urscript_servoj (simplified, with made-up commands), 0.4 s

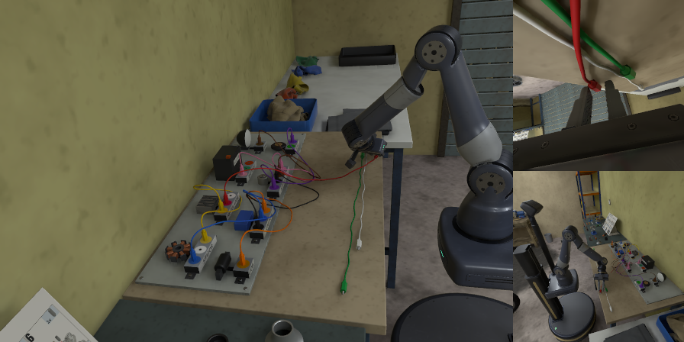R joints 18 32 104 -58 65 -51, 360 -278 19, -28 -72 -64, 93 -36 0, 21. Torso joints 392. Base. Camera 372 1089 684, 26 -85 -46, -96 -24 -11
servoj([0.3141, 0.5520, 1.8121, -1.0175, 1.1313, -0.8841])
rq_move(206)
set_torso([0.392])
set_base([0.000, 0.000, 0.0000])

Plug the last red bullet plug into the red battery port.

servoj([0.3127, 0.5556, 1.8133, -1.0193, 1.1296, -0.8789])
rq_move(254)
set_base([0.000, 0.000, 0.0002])
